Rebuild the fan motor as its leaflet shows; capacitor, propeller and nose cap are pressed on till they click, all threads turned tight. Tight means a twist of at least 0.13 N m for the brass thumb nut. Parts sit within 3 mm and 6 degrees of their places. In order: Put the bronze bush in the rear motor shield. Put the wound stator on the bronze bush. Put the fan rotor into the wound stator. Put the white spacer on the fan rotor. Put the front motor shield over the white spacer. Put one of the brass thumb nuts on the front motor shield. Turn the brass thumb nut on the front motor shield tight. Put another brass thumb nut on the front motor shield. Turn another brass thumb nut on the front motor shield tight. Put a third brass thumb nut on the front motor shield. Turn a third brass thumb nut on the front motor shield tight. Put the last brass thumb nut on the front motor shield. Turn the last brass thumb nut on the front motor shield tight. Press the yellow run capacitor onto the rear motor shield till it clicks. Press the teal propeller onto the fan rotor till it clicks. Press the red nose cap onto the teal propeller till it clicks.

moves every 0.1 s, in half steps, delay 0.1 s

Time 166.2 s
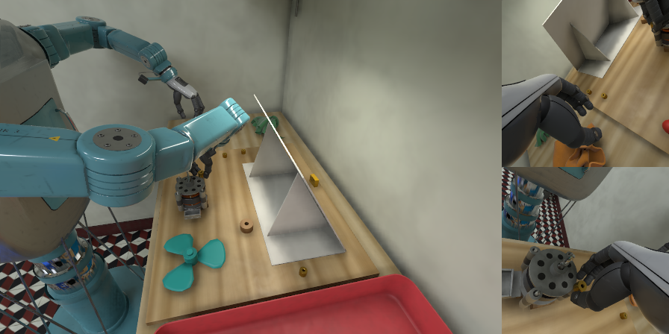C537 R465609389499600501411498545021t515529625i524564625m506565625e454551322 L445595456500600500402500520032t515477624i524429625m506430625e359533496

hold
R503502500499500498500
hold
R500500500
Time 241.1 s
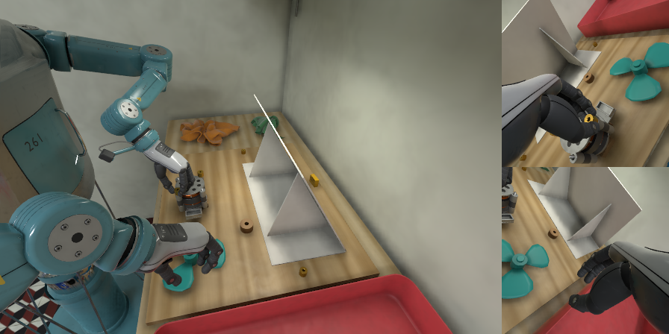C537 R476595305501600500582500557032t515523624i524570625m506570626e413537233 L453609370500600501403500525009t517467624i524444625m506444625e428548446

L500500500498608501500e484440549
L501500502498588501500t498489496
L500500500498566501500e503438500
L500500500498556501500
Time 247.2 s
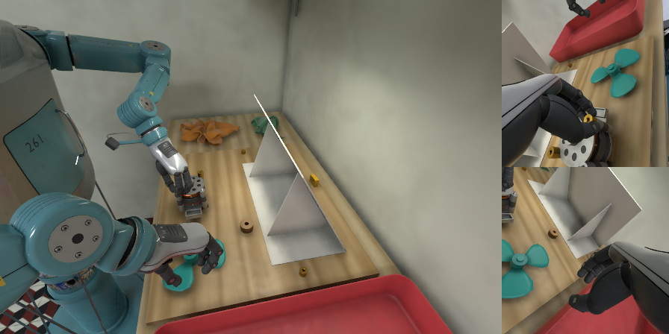C537 R476595305501600500582500557032t515523624i524570625m506570626e413537233 L452609370499600501421499561009t517468624i524445625m506443625e425547455

L504498502497574500500m500506498
L504498502498564501500
L504498502500560500500
L506498500499558498500e505502490
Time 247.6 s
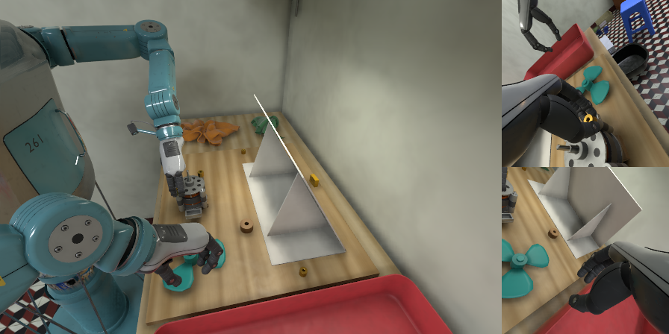C537 R476595304500600500582500557032t515523624i524570625m506570626e413537233 L452609370499600501465499594009t517468624i524445625m506443625e425533457

L506498500499558498500e499548498
L506498500500558500500t496489497e496570498
L504500502500568500500
L503500500500588500500
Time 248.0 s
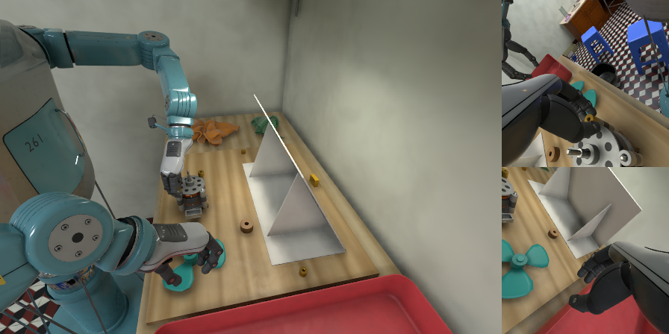C537 R476595305500600500582500557032t515523624i524570625m506570626e413537233 L453609370500600501507499600009t518468624i524444625m506444625e426540455

L503498500500602500500
L503498500500610500500
L503498500498592501500
L503498497500548500500
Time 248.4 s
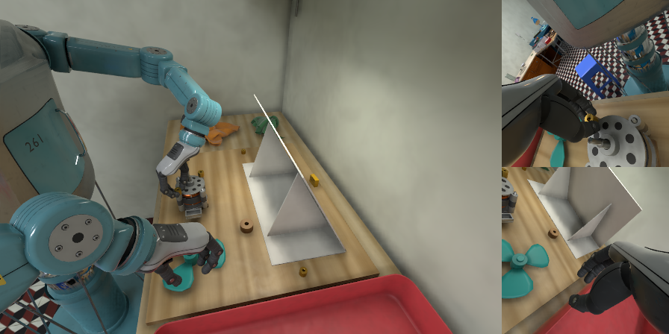C537 R476595305500600500582500557032t515523624i524570625m506570626e413537233 L452609370500600500572500569008t517467624i524443626m506444625e430548442

L502498499500514500500
L503498500
hold
Lt495490497i498509497m500504498
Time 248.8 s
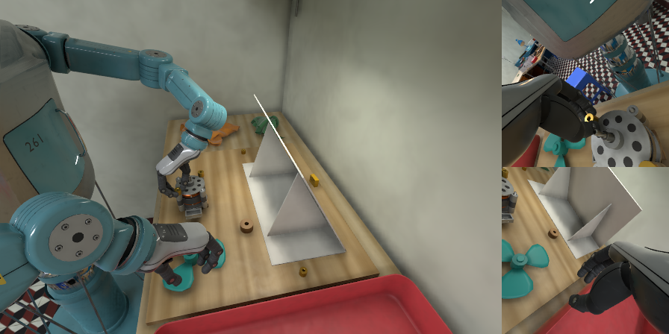C537 R476595305501600500582500557032t515523624i524570625m506570626e413537233 L452609370500600500580501560008t517467624i524443626m506444625e431549436

Lt497495498i499505498m500502498
Lt500499500i500501500m500501500
L503498500502498499500t500501500i500499500m500499500
Lt500502500i500499500m500498500
L502500499500480500500t500502500i499499500m500498500e496494520
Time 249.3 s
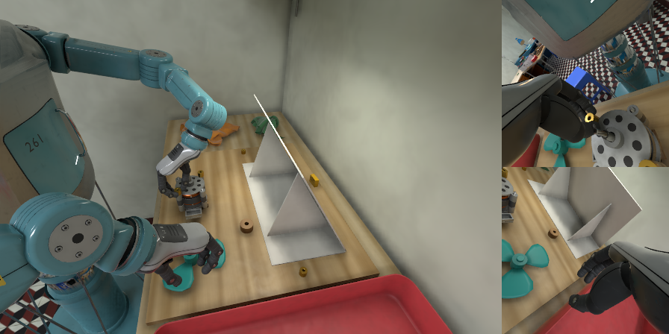C537 R476595304500600500582500557032t515523624i524570625m506570626e413537233 L453609370500600500580500560011t517468624i524441626m506442626e431548436

L502500499500442500500t500503500i499498499m500498500
L501500502500412500500t499504500i499494499m500494500
L501500502500402500500t499502500e473484585
L500500500498406501500t499500500i500496499
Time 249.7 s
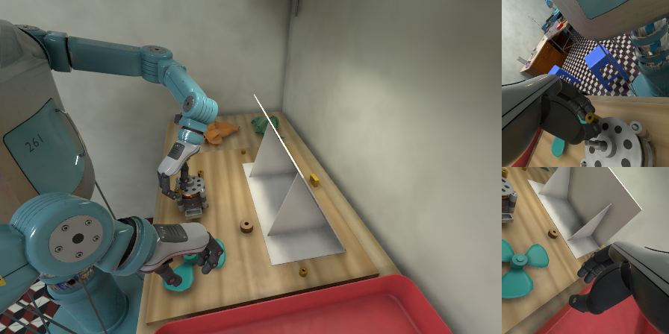C537 R476595305500600500582500557032t515523624i524570625m506570626e413537233 L453609370500600501544499590019t517471624i524437626m506438625e429548445

L499498498497416500500t499499500i500499500
L498498501499424498500i500501500
L498500501500428500500t499500500
L497500500498432501500e493484514
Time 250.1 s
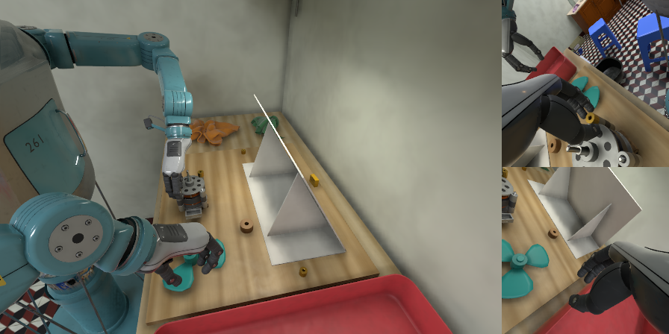C537 R476595305500600500582500557032t515523624i524570625m506570626e413537233 L453609370501600501485499599021t516471624i523435625m506436625e425541457

L499500498498432501500
L499500498500424500500
L502500499500412500500
L503498500499404498500
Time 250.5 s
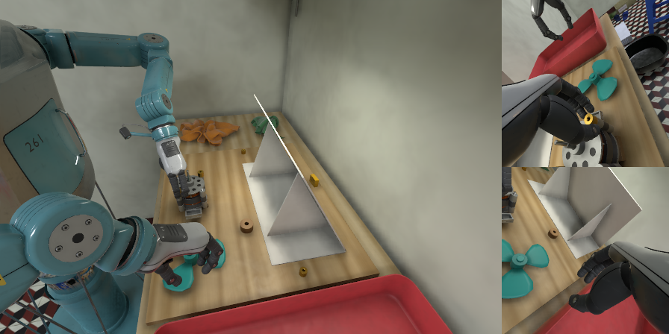C537 R476595305500600500582500557032t515523624i524570625m506570626e413537233 L452609370499600501437499577021t515471624i523436625m506436625e424542459

L503498500499402498500
L503500500502400499500e519546436
L503500500502400499500
L502500499502400499500e519538412
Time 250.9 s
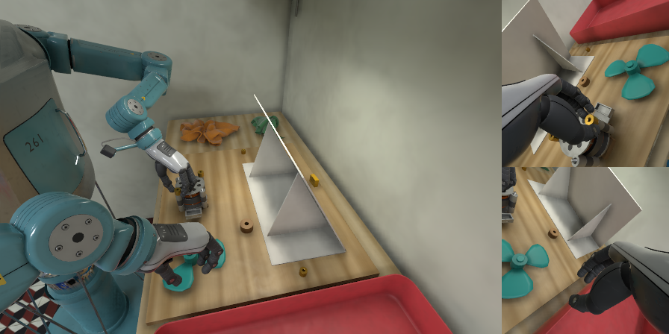C537 R476595305500600500582500557032t515523624i524570625m506570626e413537233 L453609370499600499401500516021t515471624i523436625m506436625e425553450

L500502500503402500500e515532410
L498500501503430500500e510516433
L497500500503470500500t500499500
hold
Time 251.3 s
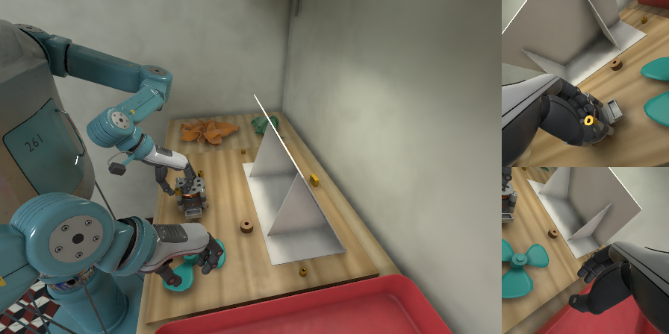C537 R476595304500600500582500557032t515523624i524570625m506570626e413537233 L453608370500600499409500459021t515472624i523436625m506436625e428560434

hold
Lt500499500m500501500
Lt500495500i500504500m500505500
L500500500500502500500
L501500502500504500500t499500500i500505500m500505500
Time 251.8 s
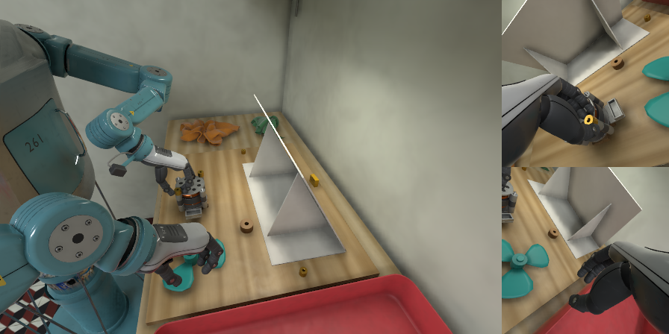C537 R476595305500600500582500557032t515523624i524570625m506570626e413537233 L453609370500600500409500459016t515469625i523438625m506439625e429560433

Lt500501500i500505500m500505500
L501500502500502500500i500505500m500505500
L500500500500502500500i500505500m500505500
L500500500500504500500i500505500m500500499
